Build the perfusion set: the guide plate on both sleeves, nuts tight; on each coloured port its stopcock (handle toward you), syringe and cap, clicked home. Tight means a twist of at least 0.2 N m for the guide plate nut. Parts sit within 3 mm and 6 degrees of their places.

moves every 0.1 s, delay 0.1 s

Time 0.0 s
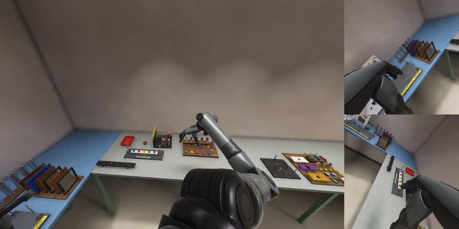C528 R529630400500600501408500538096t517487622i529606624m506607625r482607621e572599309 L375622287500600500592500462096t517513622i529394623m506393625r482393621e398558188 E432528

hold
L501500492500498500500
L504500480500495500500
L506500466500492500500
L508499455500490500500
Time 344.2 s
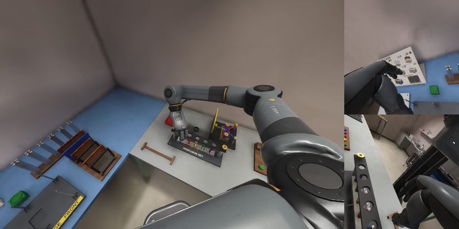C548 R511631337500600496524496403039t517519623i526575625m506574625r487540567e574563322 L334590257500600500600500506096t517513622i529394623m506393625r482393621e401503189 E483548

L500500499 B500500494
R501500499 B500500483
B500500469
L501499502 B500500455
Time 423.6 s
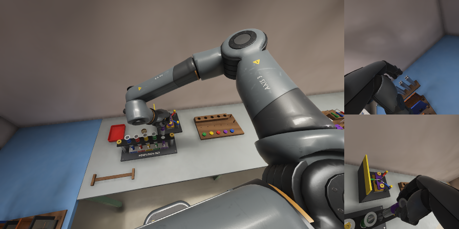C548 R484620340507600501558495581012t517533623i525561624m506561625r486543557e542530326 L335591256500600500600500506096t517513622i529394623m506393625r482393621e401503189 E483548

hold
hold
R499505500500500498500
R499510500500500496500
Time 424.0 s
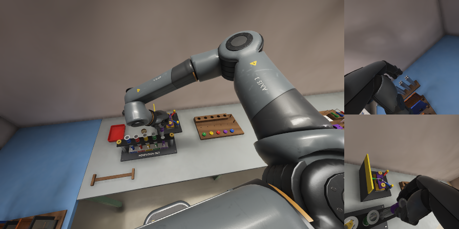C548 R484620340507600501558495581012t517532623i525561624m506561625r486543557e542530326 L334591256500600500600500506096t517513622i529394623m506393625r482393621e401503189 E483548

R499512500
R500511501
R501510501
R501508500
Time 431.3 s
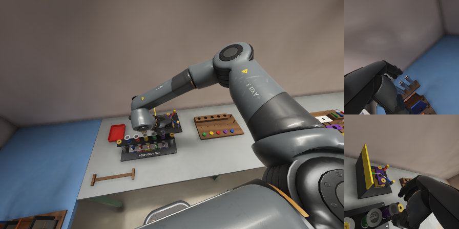C548 R493629343509600498565495576043t517517623i526576624m506577624r487540566e548534327 L335591256500600500600500506096t517513622i529394623m506393625r482393621e401503189 E483548

R561494515501519500500
R563498515501519500500e545492492
R563501515501519500500e542495490
R562503515501520500500e541497488
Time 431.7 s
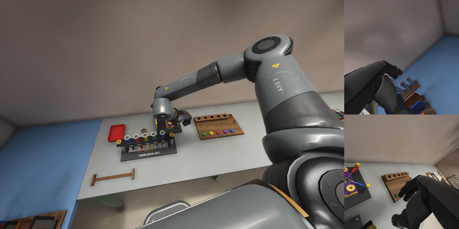C548 R518627349507600498583495555043t517517623i526576624m506576624r487540566e567530324 L334590256500600500600500506096t517513622i529394623m506393625r482393621e401503189 E483548

R562506515501520500500
R562509515501519500500
R563510515501519500500
R562509515501519500500
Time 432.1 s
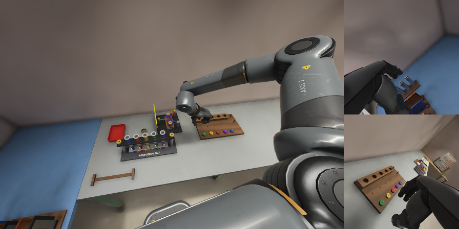C548 R542629356505600497595496532043t517517623i526576624m506576624r487540566e580531319 L335590256500600500600500506096t517513622i529394623m506393625r482393621e401503189 E483548

R562508514501519500500
R562506515501519500500
R562506515502520499500
R561511515502519499500e510507494
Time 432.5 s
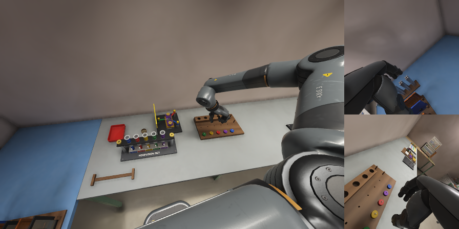C548 R573633363504600497600496500043t517517623i526576624m506576624r487540566e593534312 L335590256500600500600500506096t517513622i529394623m506393625r482393621e401503189 E483548

R559518514502518499500e504510499
R553528513502516499500
R546536512501514500500
R534539509501511500500
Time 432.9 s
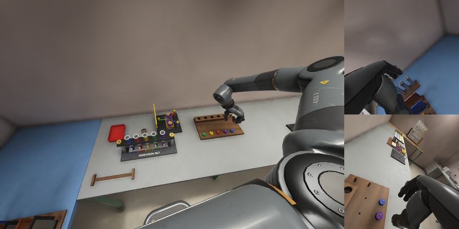C548 R597643369504600498596496474043t517517623i526576624m506576624r487540566e593542313 L334591256500600500600500506096t517513622i529394623m506393625r482393621e401503189 E483548

R523538505501507499500
R511532503501503499500
R504523501501501500500
R501511500
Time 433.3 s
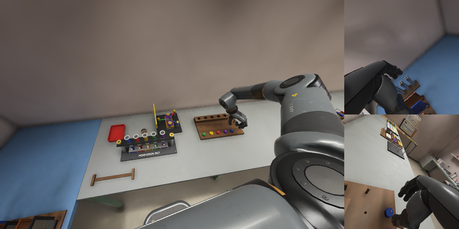C548 R606657371504600497593495465043t517517623i526576624m506576624r487540566e590552316 L334590256500600500600500506096t517513622i529394623m506393625r482393621e401503189 E483548

hold
R500500500
hold
R500501500t500502500i500499500m500499500
R499504499t500507500i500497500m500497500
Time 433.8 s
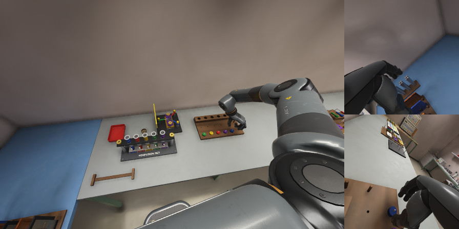C548 R606660372504600498593496465043t517517623i526576624m506576624r487540566e589554316 L334591256500600500600500506096t517513622i529394623m506393625r482393621e401503189 E483548

R498508499t500501500i500499500m500499500
R499507499t500508499i500496500m500496499r500500499
R499504500t500498500i500501500m500501500r500500501
R500502500
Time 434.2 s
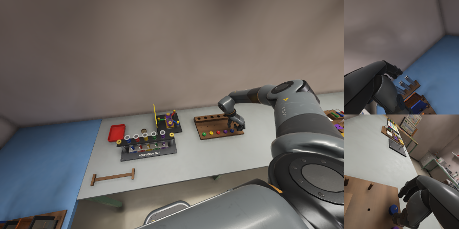C548 R606662371504600498593496465033t517523623i526573624m506573624r487540566e588556316 L335591256500600500600500506096t517513622i529394623m506393625r482393621e401503189 E483548

R500504500r500500501
R500510500
R500515500
R500517500
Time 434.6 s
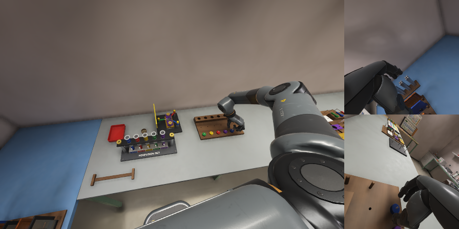C548 R606666371504600498593496464039t517519623i526575624m506575624r487540567e587560317 L335591256500600500600500506096t517513622i529394623m506393625r482393621e401503189 E483548

R500515500
R500508500
hold
R500502499
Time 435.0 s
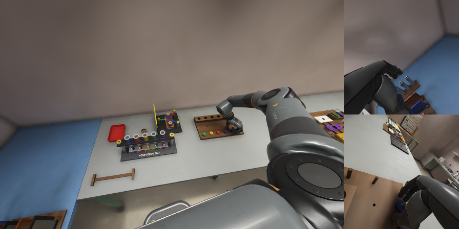C548 R606670372503600498593496464039t517519623i526575624m506575624r487540567e585563317 L335591256500600500600500506096t517513622i529394623m506393625r482393621e401503189 E483548

hold
Rt500502500i500498500m500498500
Rt500504500i500496500m500496500
Rm500496500
Ri500496500m500496500
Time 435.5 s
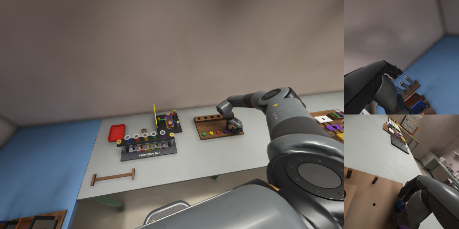C548 R605670372503600499593497464035t517520623i526573624m506572624r487540567e585563317 L335591256500600500600500506096t517513622i529394623m506393625r482393621e401503189 E483548

Rt500504500i500496500m500496500
Ri500496500m500496500
Rt500499500i500496500m500498500
Ri500496500m500501500
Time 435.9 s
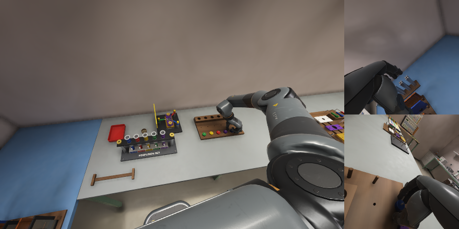C548 R605670372503600499593497464030t516522623i525568624m506568624r487540567e585563317 L335591256500600500600500506096t517513622i529394623m506393625r482393621e401503189 E483548

Rt500503500i500499500m500499500r500500499
Rt501514498i500496499m500494498r500500498
Rt503526494i499490497m500488496r500500497
Rt504531489i499486495m500486494r500500497
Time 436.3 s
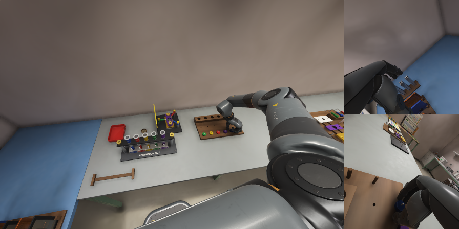C548 R606670371503600499593496464020t517528622i525565624m506566624r487540566e585563317 L335591256500600500600500506096t517513622i529394623m506393625r482393621e401503189 E483548

Rr500500497
Rt503526490i499484495m500485494r500500497
R500499500r500500497
R500489500r500500497
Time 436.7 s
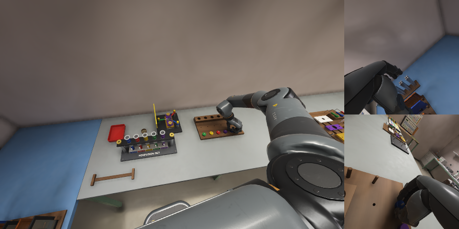C548 R606670371504600498593496464016t517532622i525564624m506565623r487540562e585563317 L335591256500600500600500506096t517513622i529394623m506393625r482393621e401503189 E483548

R498476499r500500497
R494461499500498500500
R488452497500496500500r500501498
R478447495500493500500
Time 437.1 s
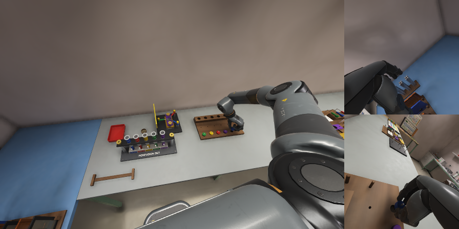C548 R604658371504600499594496467016t517531622i525564624m506564623r487540559e591550315 L334590256500600500600500506096t517513622i529394623m506393625r482393621e401503189 E483548

R468448493499489500500
R458454491499485500500r500501499
R450463489499482500500e502472493
R444475487499480500500e495479499
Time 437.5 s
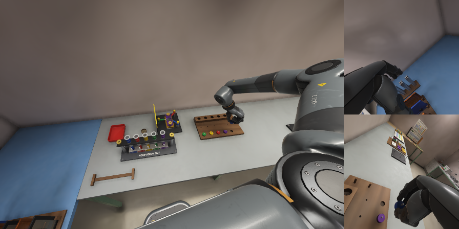C548 R589637368504600500599496485016t517531622i525564624m506564623r487542557e595535311 L334591256500600500600500506096t517513622i529394623m506393625r482393621e401503189 E483548

R439485486499478500500
R437492486499478500500
R436495486499478501500
R437495486499478501500
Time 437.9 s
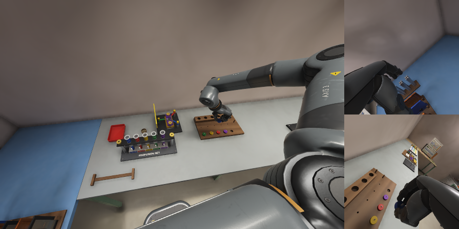C548 R562631361504600501598496517016t517531622i525564624m506564623r487542557e589531314 L335590256500600500600500506096t517513622i529394623m506393625r482393621e401503189 E483548

R438493486500477501500
R438491486500477501500e471493514
R437490486500478500500e465492515
R437489486500478500500
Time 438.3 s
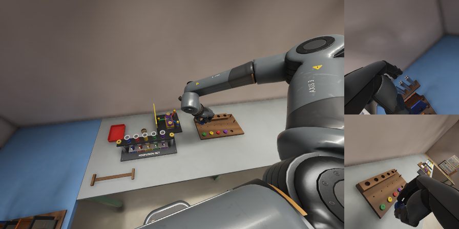C548 R535627355504600502587496549016t517531622i525564624m506564623r487542557e576528320 L334590256499600500600500506096t517513622i529394623m506393625r482393621e401503189 E483548

R438489487499478501500
R438488487499477501500
R438488486500477501500
R438489486500478501500
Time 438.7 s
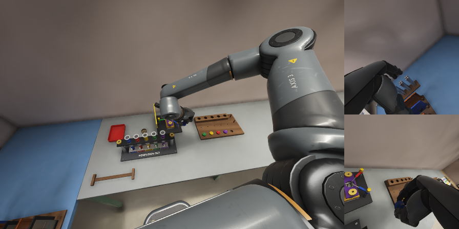C548 R507622349503600503565496576016t517531622i525564624m506564623r487542557e561527324 L335591256500600500600500506096t517513622i529394623m506393625r482393621e401503189 E483548

R438490486500478501500
R437492486500477501500
R437494487500477501500
R437496487500478501500e461500497
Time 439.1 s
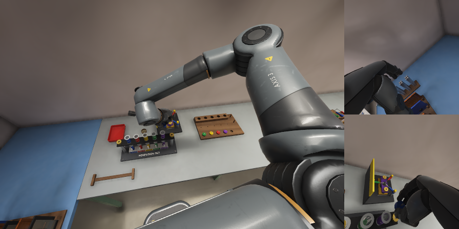C548 R480619342502600504536496593016t517531622i525564624m506564623r487542557e544527325 L335591256500600500600500506096t517513622i529394623m506393625r482393621e401503189 E483548

R437498486499478501500
R437501486499477501500
R439505486500478501500
R447510488500481501500
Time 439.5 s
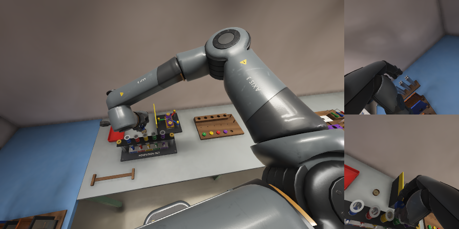C548 R453618336501600503504497600016t517531622i525564624m506564623r487542557e527530323 L335591256500600500600500506096t517513622i529394623m506393625r482393621e401503189 E483548

R457513491500484501500t502527489i499486495r500501500
R474516495500490501500
R490517499500496501500
R499512501500499501500
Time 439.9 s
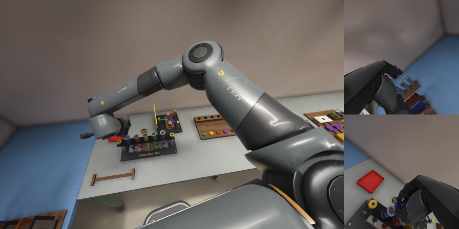C548 R437624332500600503484497599016t516531622i525564624m506564624r486543557e518535320 L335591256500600500600500506096t517513622i529394623m506393625r482393621e401503189 E483548

hold
hold
R500500500
R500501500
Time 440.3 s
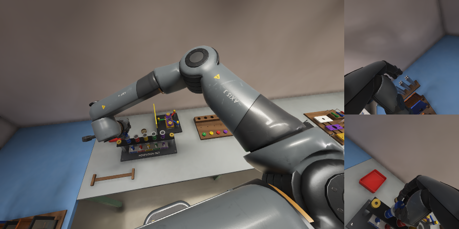C548 R437626332500600504484496599016t516531622i525564624m506564624r486543557e518536320 L334591256500600500600500506096t517513622i529394623m506393625r482393621e401503189 E483548

R501504500
R503507500500500499500
R502508499
R501507500
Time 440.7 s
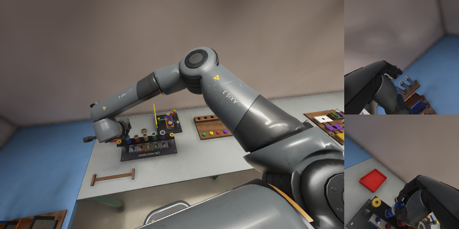C548 R437628332500600503483497599016t516531622i525564624m506564624r486543557e518537320 L335591256500600500600500506096t517513622i529394623m506393625r482393621e401503189 E483548

R500505500
hold
hold
R501499500
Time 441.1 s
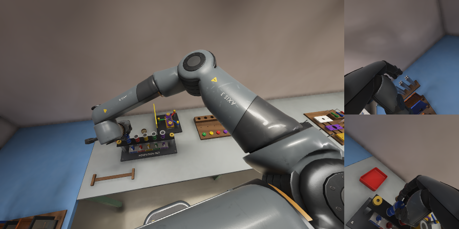C548 R437630332500600503484497599016t516531622i525564624m506564624r486543557e517538320 L335591256500600500600500506096t517513622i529394623m506393625r482393621e401503189 E483548

R501500500
R500503500
R500507500
R501509500
R501513500
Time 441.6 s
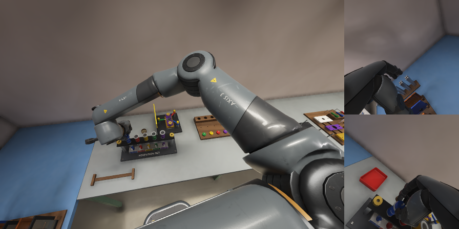C548 R437631333500600504484496599016t516531622i525563624m506564624r486543557e517539321 L334591256500600501600500506096t517513622i529394623m506393625r482393621e401503189 E483548

R501516500
R502518500
R502518500
R502517500
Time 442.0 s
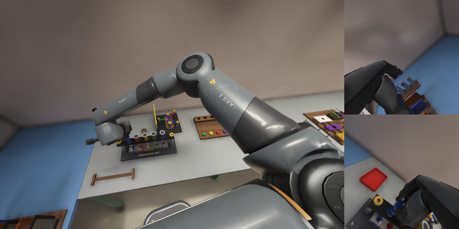C547 R436631333499600505484495599016t516531622i525563623m506564623r486543557e516540321 L334590257499600501600501506096t517513622i529394623m506393625r482393621e400503190 E483548

R501512500
R501506500
R501500500
R500496500
R500495500
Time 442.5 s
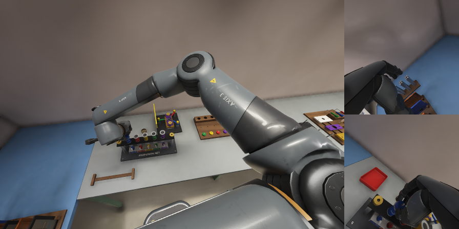C548 R437631332500600504484497599016t516531622i525563624m506564623r486543557e517538320 L335591256500600500600500506096t517513622i529394623m506393625r482393621e401503189 E483548

hold
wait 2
Rt503521493i499489497m500489496
Rt501507498i500496499m500496499
Rt500499500i500501500m500501500
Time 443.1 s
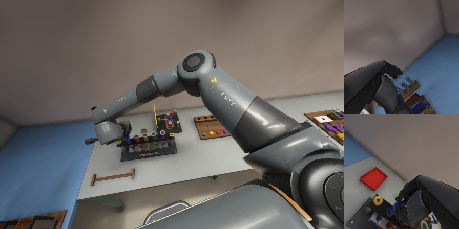C548 R437630332500600503484497599017t516531622i525563624m506564624r486543557e517538320 L335590256500600500600500506096t517513622i529394623m506393625r482393621e401503189 E483548

Rt500499500
Rt500499500i500502500m500502500
R501499500t500498500i500503500m500502500
R503492504t500494500i501506500m500506500r500499501
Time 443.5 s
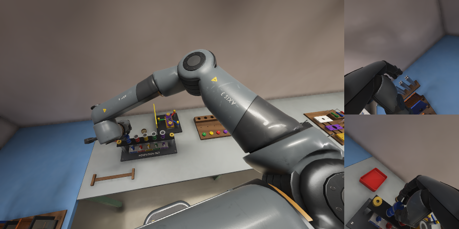C548 R437629332500600504484496599021t516528623i525565624m506566624r486543557e517538320 L334591256500600500600500506096t517513622i529394623m506393625r482393621e401503189 E483548

R507484510500501500500t501491500i501508500m500507500r500499505
R516483522500504500500m500506500r500498506
R526487534500505500500t501495501r500498506
R534491544499507500500i500502501r500499505
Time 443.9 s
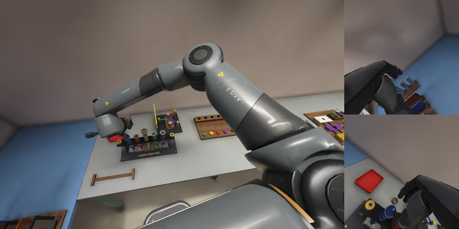C548 R442623339500600504487496599037t516520623i526573624m506574624r487541562e525533323 L335591256500600500600500506096t517513622i529394623m506393625r482393621e401503189 E483548

R540494548499508500500
R544496548500508500500m500501500r500500502
R545498545500508500500
R548500542500509500500
